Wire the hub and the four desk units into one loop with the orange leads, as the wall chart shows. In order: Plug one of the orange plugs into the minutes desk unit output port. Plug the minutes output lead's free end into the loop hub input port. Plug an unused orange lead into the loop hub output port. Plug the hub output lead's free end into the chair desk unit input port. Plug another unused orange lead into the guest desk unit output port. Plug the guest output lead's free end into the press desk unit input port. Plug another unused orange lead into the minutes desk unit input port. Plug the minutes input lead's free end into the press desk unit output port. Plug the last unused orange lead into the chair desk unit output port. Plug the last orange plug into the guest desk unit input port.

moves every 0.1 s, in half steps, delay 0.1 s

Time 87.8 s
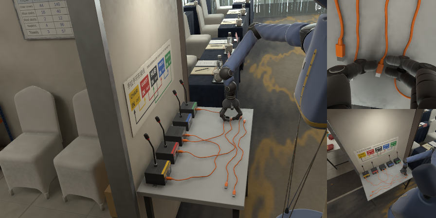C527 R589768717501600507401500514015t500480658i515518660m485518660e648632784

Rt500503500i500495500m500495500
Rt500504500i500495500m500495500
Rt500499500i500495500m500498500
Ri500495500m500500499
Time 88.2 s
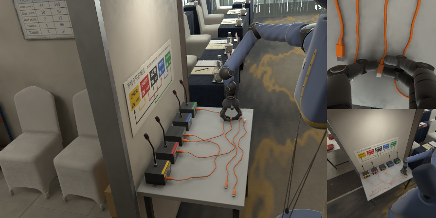C527 R589768717501600507401500514008t500482659i515514661m485513661e648632784

Ri500494499m500501499
Ri500494500
Ri500494499
Ri500494499
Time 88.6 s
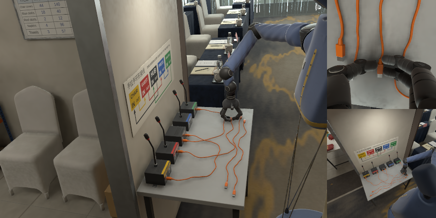C527 R589768717501600507401500514009t500480659i515509661m485514660e648632784

Rt500505498i500496497m500497499
Rt500512494i500492494m500492496
Rt500518490i500487491m500487493
Rt500518490i500486491m500486493
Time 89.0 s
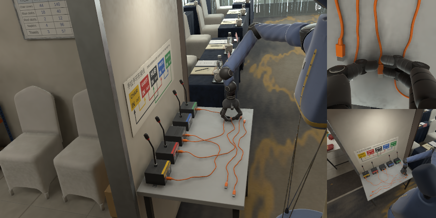C527 R589768717501600507401500514006t500482658i515507660m485514660e648632784

Ri500485491
Rt500518490m500486493
Rt500518489
Rm500485492
Rt500518489i500484490
hold
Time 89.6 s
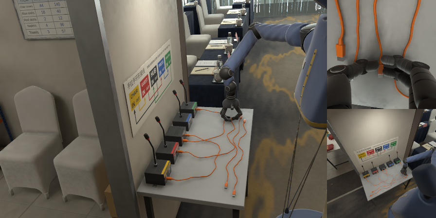C527 R589768717501600507401500514005t500483658i515507661m485513660e648632784

R501488498
R500472497500496500500e507484505
R492454494500488500500e504474505
R481440489500480500500
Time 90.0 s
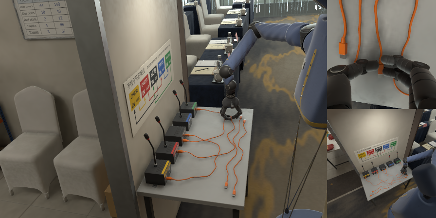C527 R588764717501600507401500511005t500483659i515507661m485513660e648630784

R471444482499472502500
R462458478499466502500
R457476474500464500500
R456492472500462500500
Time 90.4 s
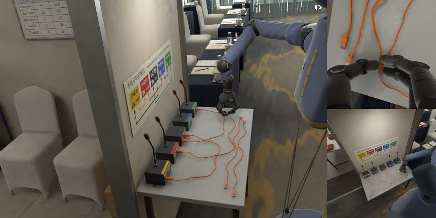C527 R580754714498600506401499488005t500483659i515507661m485513660e646626784

R455498470497462500500
R455498470497464500500e463494486
R456496472499464502500e461496482
R455496470499464502500e464504482
